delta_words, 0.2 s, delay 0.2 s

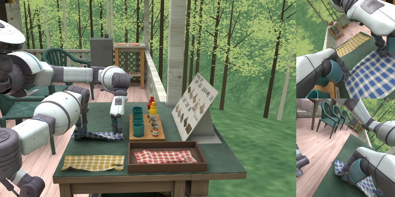R -324 579 1241, -1 100 2, -6 -2 100, 0, tips 21 46 154, 31 62 155, 6 59 153. L -150 579 1255, 0 100 1, -6 -1 100, 0, tips 19 -53 152, 30 -61 154, 5 -59 154. Base. Camera 633, 0 31 95, 100 -1 0

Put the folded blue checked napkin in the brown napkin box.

R up 4t504532486i497480490m501493496 L up 3 tipaway 0t503495497i500501498m500496500 B500500500
